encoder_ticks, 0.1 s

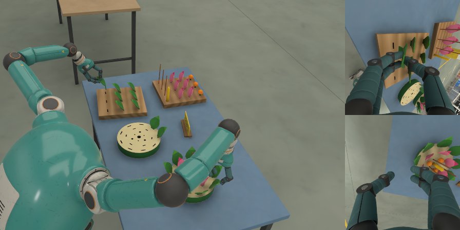R joints 16 132 21 91 129 -91 -71, 458 -401 1027, 0 -1 -100, 0 100 -1, 34, tips 0 -26 146, 12 25 147, -12 25 147. L joints 119 126 -103 96 -54 50 -43, 478 552 889, 52 -24 -82, 73 -37 58, 0, tips 0 8 144, 12 -6 146, -12 -6 146. Torso joints 351. Base. Camera -245 -919 2024, 50 57 -65, 79 -61 8
2225,3551,2286,3084,3511,1009,1239,34,0,-26,146,12,25,147,-12,25,147,3405,3477,876,3146,1439,2622,1557,0,0,8,144,12,-6,146,-12,-6,146,351,0,0,2048

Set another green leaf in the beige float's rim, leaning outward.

2221,3552,2286,3084,3511,1012,1239,33,0,-26,146,12,25,147,-12,25,147,3464,3443,934,3125,1389,2774,1536,0,0,0,141,12,0,143,-12,0,143,353,0,0,2048
